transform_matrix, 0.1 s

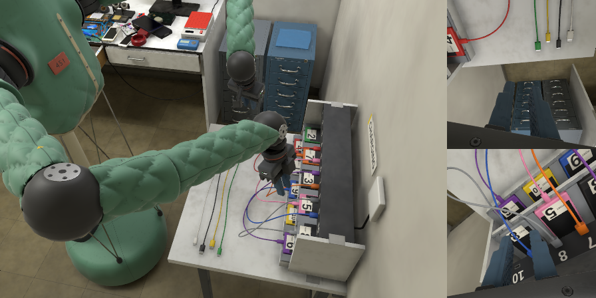R 850 -183 243, 28 -12 -95, 41 91 0, 22. L 694 145 236, 10 29 -95, -95 33 0, 19. Base. Camera 842 -772 1080, -17 63 -76, 97 23 -3
right matrix: -0.869 0.406 0.282 0.850 0.387 0.914 -0.123 -0.183 -0.308 0.003 -0.951 0.243; gripper: 0.022
left matrix: -0.311 -0.945 0.098 0.694 -0.900 0.326 0.289 0.145 -0.305 0.002 -0.952 0.236; gripper: 0.019
base: 0.000 0.000 0.000

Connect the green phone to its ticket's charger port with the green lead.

right matrix: -0.794 0.551 0.258 0.825 0.525 0.834 -0.167 -0.199 -0.307 0.003 -0.952 0.243; gripper: 0.016
left matrix: -0.158 -0.986 0.048 0.682 -0.939 0.165 0.302 0.165 -0.306 0.002 -0.952 0.234
